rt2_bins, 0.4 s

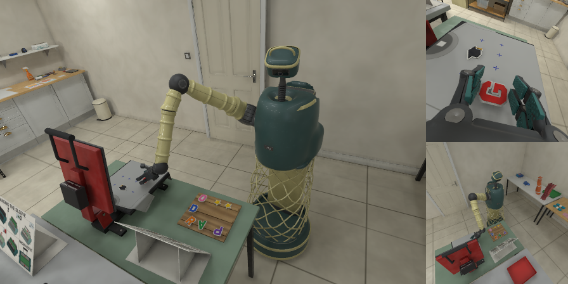R 738 -599 188, 14 -78 -61, -98 -18 0, 60. Base. Camera 1268 528 1149, -61 -57 -55, -62 78 -11

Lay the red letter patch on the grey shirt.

0 135 110 102 128 128 128 128 128 128 128
